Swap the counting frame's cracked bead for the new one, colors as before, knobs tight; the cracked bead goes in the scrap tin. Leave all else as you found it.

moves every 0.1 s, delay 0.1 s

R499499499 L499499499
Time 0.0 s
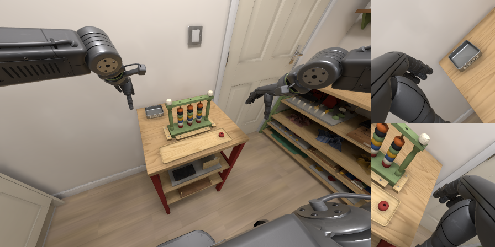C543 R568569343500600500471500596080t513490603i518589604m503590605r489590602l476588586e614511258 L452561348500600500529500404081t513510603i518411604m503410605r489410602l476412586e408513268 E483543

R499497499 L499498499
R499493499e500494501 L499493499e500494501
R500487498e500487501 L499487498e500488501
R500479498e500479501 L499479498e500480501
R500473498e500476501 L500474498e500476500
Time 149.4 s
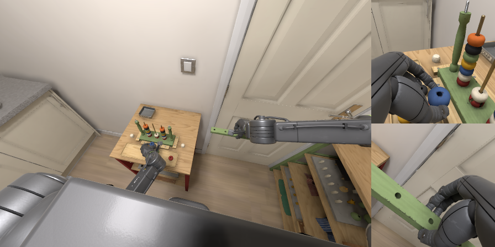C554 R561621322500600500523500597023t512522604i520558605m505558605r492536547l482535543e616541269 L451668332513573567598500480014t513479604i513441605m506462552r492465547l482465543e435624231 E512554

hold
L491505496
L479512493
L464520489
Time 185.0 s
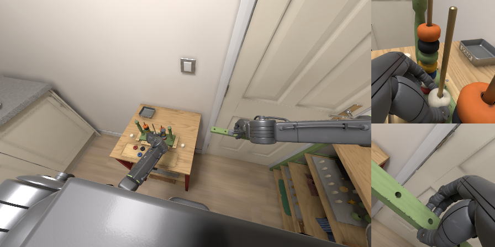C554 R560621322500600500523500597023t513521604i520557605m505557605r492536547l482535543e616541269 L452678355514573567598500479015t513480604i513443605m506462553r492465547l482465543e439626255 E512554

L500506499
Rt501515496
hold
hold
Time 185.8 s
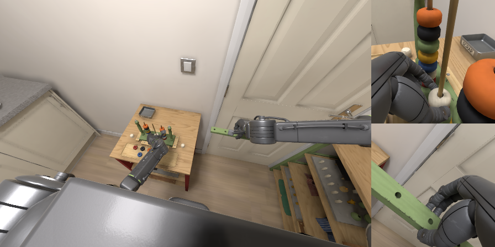C554 R560621322500600500523500597023t513521604i520557605m505557605r492536547l482535543e616541269 L452680355514573567598500479016t514481604i513442606m506462553r492465547l482465543e440626255 E512554

Lt500502500i500498500
Lt500503500i500497500r500499500
Li500497500
Li500497500m500501504r500500502l500501503
Lm500500505r500501505
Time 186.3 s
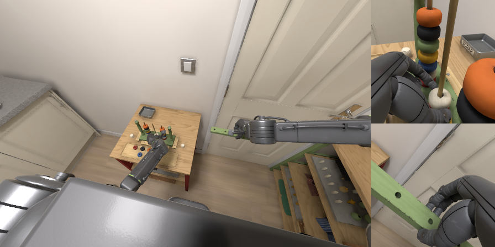C554 R560621322500600500523500597023t513521604i520557605m505557605r492536547l482535543e616541269 L452680355514573567598500479022t513485604i513439606m506462553r492465547l482465543e440626255 E512554

Lt499500500m500500505r500501504l500501505
L498499494i499499500m500500505
L496497484m500501504r500500504
L492496473m500501503l500500501
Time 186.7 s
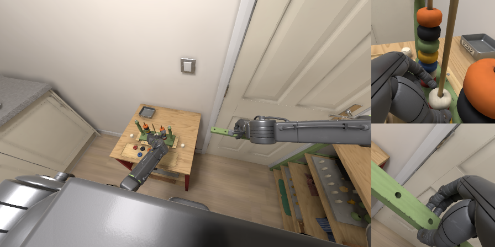C554 R560621322500600500523500597023t513521604i520557605m505557605r492536547l482535543e616541269 L451680354515573567598499479022t513485604i513437606m506463560r492466551l482467548e439626253 E512554

L488496462r500500503l500500501e482498467
L481498456m500500501e477495463
L473502455r500500501l501501502e474492462
L467506456e473489463
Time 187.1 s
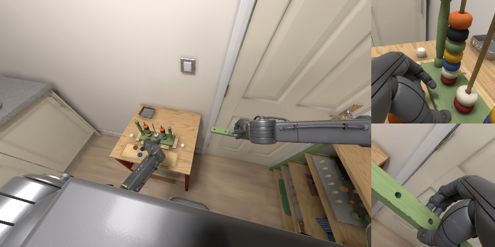C554 R560621322500600500523500597023t513521604i520557605m505557605r492536547l482535543e616541269 L447679341515573566598499479022t513485604i512437606m506464562r492466555l482467549e432624241 E512554

L464508457e473487465
L463509458e474485467
L464509459e476484469
L469508464e481485475
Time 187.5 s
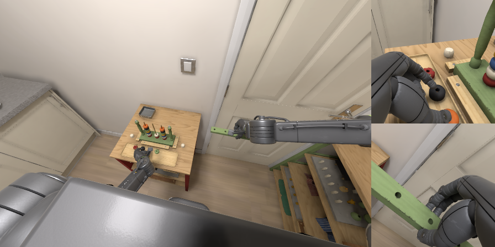C554 R560621322500600500523500597023t513521604i520557605m505557605r492536547l482535543e616541269 L434682326515573567598499479022t513485604i512437606m506464562r492466556l482468550e422619228 E512554

L476506472e486488481
L485503482
L492501491
hold
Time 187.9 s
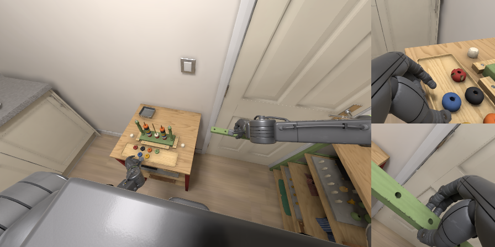C554 R560621322500600500523500597023t513521604i520557605m505557605r492536547l482535543e616541270 L426684318515573567598500479022t513485604i512437606m506464562r492466556l482468550e418616223 E512554

hold
L500500499
hold
L501502502
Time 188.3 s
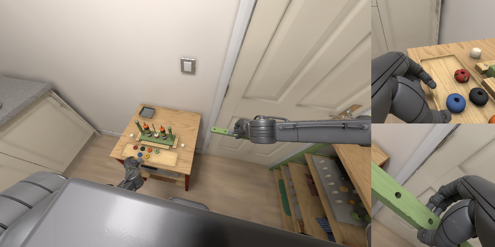C554 R560621322500600500523500597023t513521604i520557605m505557605r492536547l482535543e616541270 L426684317514573567598500479022t513485604i512437606m506464562r492466556l482468550e418615223 E512554

L502506507
L503511512
L504513515
Rt500515496 L504513515500500501500
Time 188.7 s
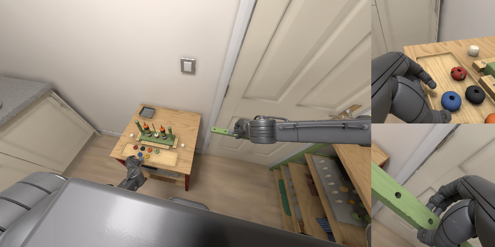C554 R560621322500600500523500597023t513521604i520557605m505557605r492536547l482535543e616541270 L427687321514573567598500479022t513485604i512437606m506464562r492466556l482468550e421618227 E512554

L503511512
L502508508
hold
hold
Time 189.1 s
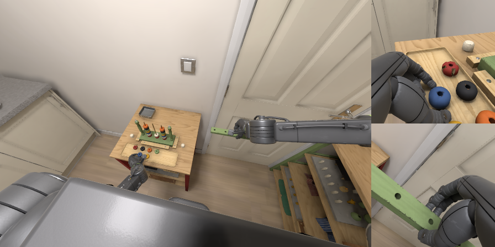C554 R560621322500600500523500597023t512522604i520557605m505558605r492536547l482535543e616541269 L428691325514573567598500479022t513485604i512437606m506464562r492466556l482468550e423620231 E512554

hold
Lt500497500i500504500
Lt500495500i500506500
Li500506500
Rt502515496i498492498 Lt500496500i500506500
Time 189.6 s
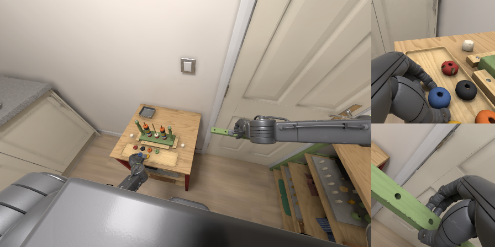C554 R560621322500600500523500597023t512522604i520557605m505558605r492536547l482535543e616541269 L428691325514573567598500479016t513481604i512441606m506464562r492466556l482468550e423620231 E512554

Lt500499500i500503500
Lt500495499i501507498m500500499r500500499l500499499
Lt501490498i502511497m500500498r500500497l500500498
Lt501487497i502512496m500500497
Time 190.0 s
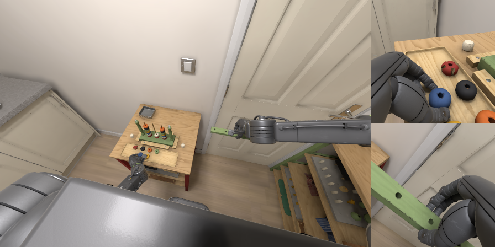C554 R560621322500600500523500597023t512522604i519557605m505558605r492536547l482535543e616541270 L428691325514573567598500479015t513481604i513443605m506464561r492466555l482467549e423620231 E512554

L500497500i502511497l501500498
L500486500t501487497i502512497m500500497r500500498l501499498
L501472501r500500498e488494494
L508458506i501512497m500500497r500500498l500500498e488494495
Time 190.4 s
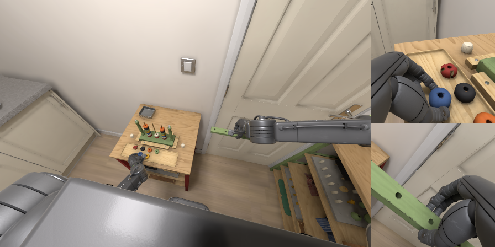C554 R560621322500600500523500597023t512522604i519557605m505558605r492536547l482535543e616541269 L428686325514573567598500479014t513480604i513443605m506464558r492466552l483467547e422619229 E512554

L517450513e493497501
L525446519m500500497r500500498l500500498e501502507
L531445523e508506514
L534446526e520512516
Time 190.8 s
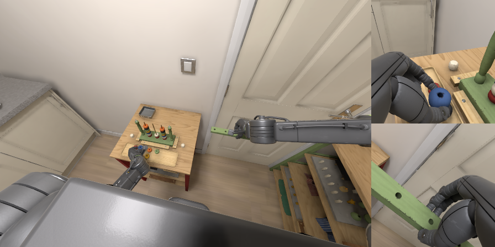C554 R560621322500600500523500597023t512522604i519557605m505558605r492536547l482535543e616541270 L436668331514574566598500479014t513480604i512443605m506464555r492466550l482467545e421619231 E512554

L534446527m500499498r500499498l500499499e538516515
L532448529e545517519
L529450530
L522460531
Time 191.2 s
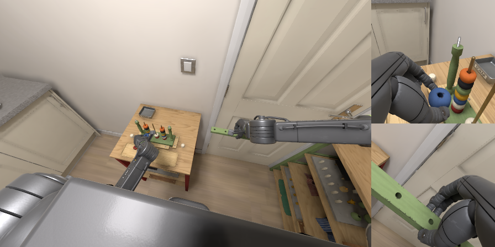C554 R560621322500600500523500597023t512522604i519557605m505558605r492536547l482535543e616541270 L447650341514574566598500479015t513480604i512443605m506463553r492465548l482466544e434625238 E512554

L515471529r499499499l500499499
L507484520
hold
hold
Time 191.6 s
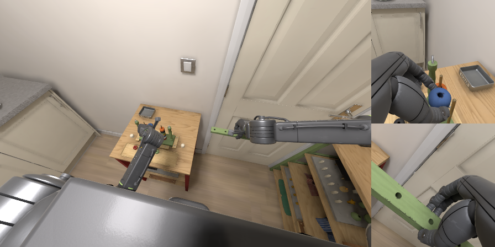C554 R560621322500600500523500597023t512522604i519557605m505558605r492536547l482535543e616541269 L451643349514574566598500479015t513480604i512443605m506463553r491465547l482465543e439626246 E512554

L500499499
hold
L500500500
L500500505
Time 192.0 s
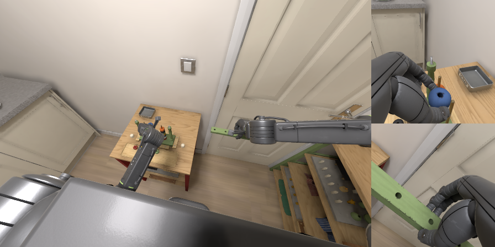C554 R560621322500600500523500597023t512522604i519557605m505558605r492536547l482535543e616541269 L451642349514573567598500479015t513480604i512443605m506463553r491465547l482465543e439626247 E512554

L501500510
L501500514
L502500515
L501503510
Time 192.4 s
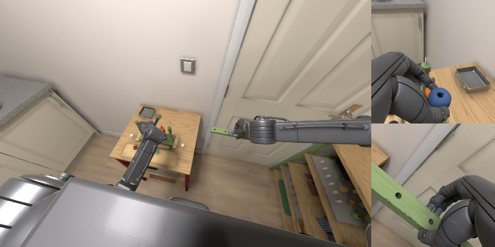C554 R560621322500600500523500597023t512522604i519557605m505558605r492536547l482535543e616541269 L452643354514573566598500479015t513480604i512443605m506463553r491465547l482465543e440626251 E512554

L500505505
L499508500e498500502
L499509499e497500501
L500511498
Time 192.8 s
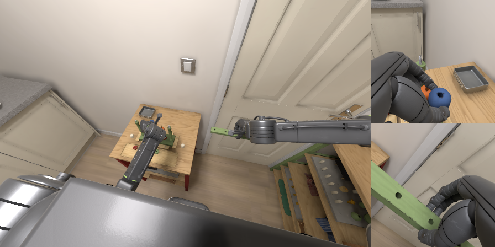C554 R560621322500600500523500597023t512522604i519557605m505558605r492536547l482535543e616541269 L452645355514573567598500479015t513480604i512443605m506463553r491465547l482465543e440626252 E512554

L500514499
L500525499
L499536499
L500546499e500500500
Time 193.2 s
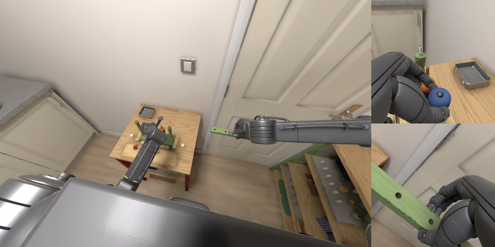C554 R560621322500600500523500597023t512522604i519557605m505558605r492536547l482535543e616541269 L452653355514573567598500479015t513480604i512443605m506463553r491465547l482465543e441626251 E512554

L500549499e492498507
L500546499e489497511
L499541499e491497512
L499531499e495498510
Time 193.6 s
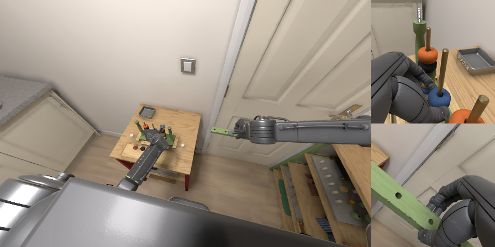C554 R560621322500600500523500597023t512522604i519557605m505558605r492536547l482535543e616541269 L452670355514573567598500479015t513480604i512443605m506463553r491465547l482465543e438626254 E512554

L499520499e496499508
L500510498e497499505
hold
hold
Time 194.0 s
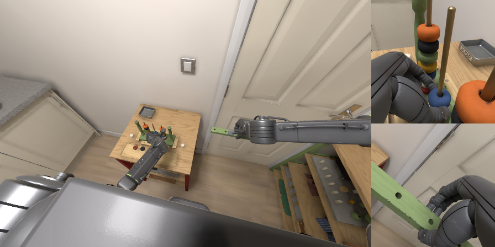C554 R560621322500600500523500597023t512522604i519557605m505558605r492536547l482535543e616541269 L452676355514573567598500479015t513480604i512443605m506463553r491465547l482465543e437625255 E512554

hold
Lt501491498i502509498
Lt500497499i500503499
Lt500501500i500499500
Lt500501500i500499500
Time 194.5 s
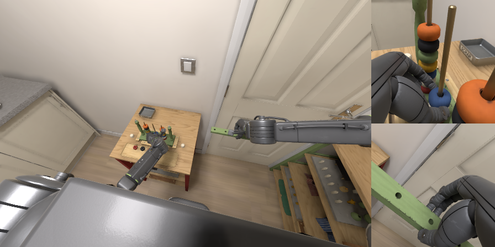C554 R560621322500600500523500597023t512522604i519557605m505558605r492536547l482535543e616541269 L452676355514573567598500479016t513481604i512442605m506463553r491465547l482465543e437625255 E512554

Lt500502500i500498500
Lt500502500i500498500
Lt500504500i500496500
Lt500503500i500496500m500501503r500500501l500501502
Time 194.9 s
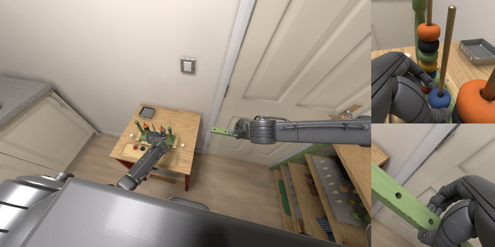C554 R560621322500600500523500597023t512522604i519557605m505558605r492536547l482535543e616541269 L452676355514573567598500479019t513483604i512440605m506463553r491465547l482465543e437625255 E512554

Lt500501500m500501506r500501503l500502503
Lm500501506r500502504l501502505
L499500497m500500505r500501505l500500503
L497498487m499500504l500500503
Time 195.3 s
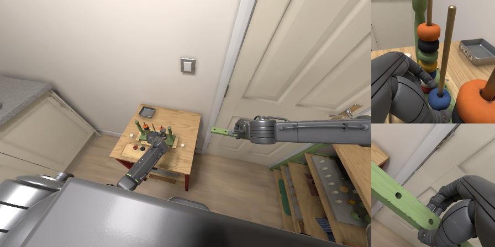C554 R560621322500600500523500597023t512522604i519557605m505558605r492536547l482535543e616541269 L452676355514573567598500479022t513485604i512436605m506464558r491466551l482467547e437625255 E512554

L494496475r500500503
L490497460
L486501450r500500502l501500501e479495458
L482508444e477492455
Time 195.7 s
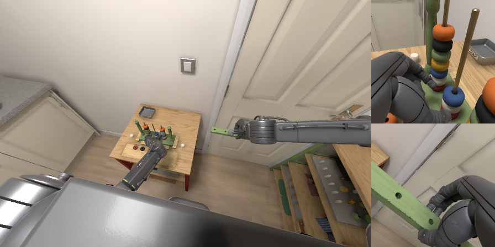C554 R560621322500600500523500597023t512522604i519557605m505558605r492536547l482535543e616541269 L450675345514573566598500479022t513485604i512436605m505464562r491466554l482467549e432625244 E512554

L479515442e478489456
L478519442m500499501e480487457
L478519445l500501501e483485461
L482516455e487487469
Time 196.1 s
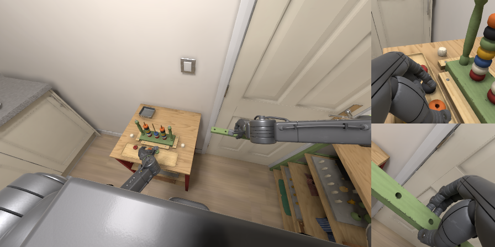C554 R560621322500600500523500597023t512522604i519557605m505558605r492536547l482535543e616541270 L443680326514573567598500479022t513485604i512436605m505464562r491466555l482467550e424620229 E512554

L487512466e491490479
L493507480
L497503491
hold
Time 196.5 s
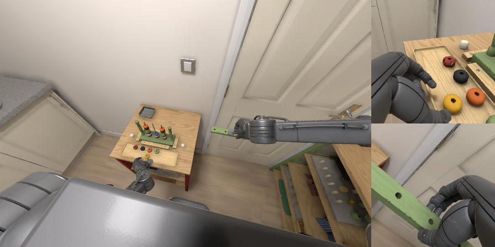C554 R560621323500600500523500597023t512522604i519557605m505558605r492536547l482535543e616541270 L438684315514573567598500479023t513485604i512436605m505463562r491466555l482468550e422618224 E512554

hold
hold
L501504505500500499500
L502508510
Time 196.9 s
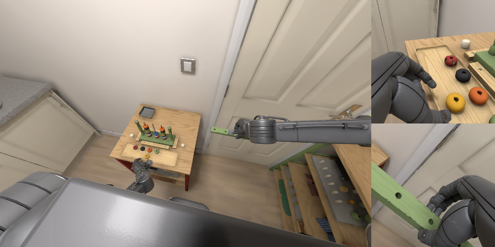C554 R560621322500600500523500597023t512522604i519557605m505558605r492536547l482535543e616541270 L438684314514573567598500479023t513485604i512436605m505463562r491466555l482468550e422618224 E512554

L503512514
L503513515
L503512514
L502509511
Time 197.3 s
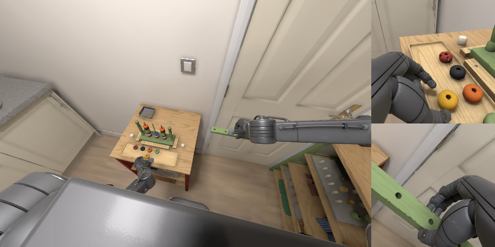C554 R560621322500600500523500597023t512522604i519557605m505558605r492536547l482535543e616541270 L439688320514573567598500479023t513485604i512436605m505463562r491466555l482468550e425620229 E512554

L501505506
L500502502
hold
hold
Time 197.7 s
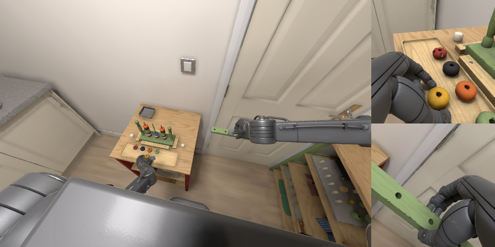C554 R560621322500600500523500597023t512522604i519557605m505558605r492536547l482535543e616541269 L440690322514573567598500479023t513485604i512436605m505463562r491466555l482468550e426621231 E512554

hold
Lt500495500i500506500
hold
Li500506500
Lt500497500i500506500
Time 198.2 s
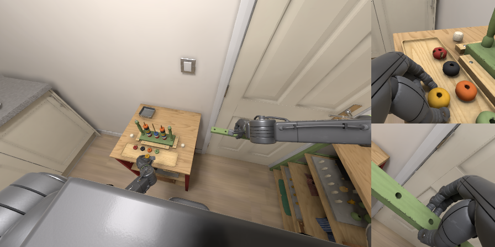C554 R560621322500600500523500597023t512522604i519557605m505558605r492536547l482535543e616541269 L440690322515573567598500479017t513481604i513440606m505463562r491466555l482468550e426621231 E512554

Lt500499500i500504499
Lt501494499i501507498m500500499r500500499l500499499
Lt501489498i502511497m500500497r500500497l501500498
Lt501487497
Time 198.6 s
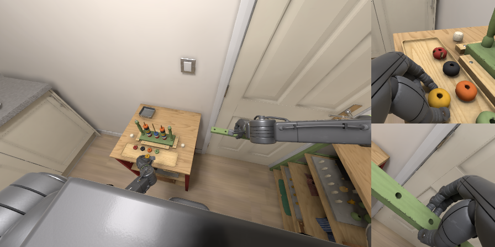C554 R560621322500600500523500597023t512522604i519557605m505558605r492536547l482535543e616541270 L440690322515573567598500479015t513481604i513443605m505463561r491466554l482467549e426621231 E512554

L500493499t501487497i501511497m500500497l501500498
L500481499m500500497r500500498l501500498
Ri500492498 L501466503i501512497r500500498e490495494
L505454511m500500497r500500498l500500498e490496498
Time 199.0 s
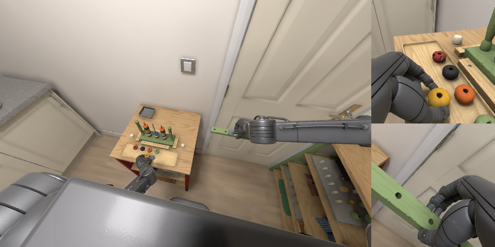C554 R560621322500600500523500597023t512522604i519557605m505558605r492536547l482535543e616541269 L440685322514573566598500479014t513480604i513443605m505463557r492466552l483467547e425620229 E512554

L509447519501500500500e494499505
L513445526m500500498r500500498l500500498e506504508
L515444530m500500498r500500498e518509511
L516444531e530512512
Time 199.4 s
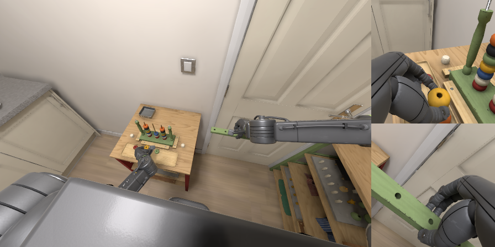C554 R560621322500600500523500597023t512521604i520557605m505558605r492536547l482535543e616541270 L444666330514573567598500479014t513480604i513443605m505463555r492466549l482467545e426621231 E512554

L515445532m500499498r500499498l500499499e529512520
L515448534e524511530
L513456534e517508537
L510467533
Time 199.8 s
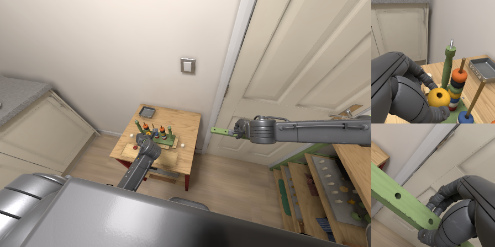C554 R560621322500600500523500597023t512521604i520557605m505558605r492536547l482535543e615541270 L449648343515573567598500479015t513480604i513443605m505462553r492466548l482466544e434625240 E512554

L506479525r500499499l500499499
L503489514
hold
hold
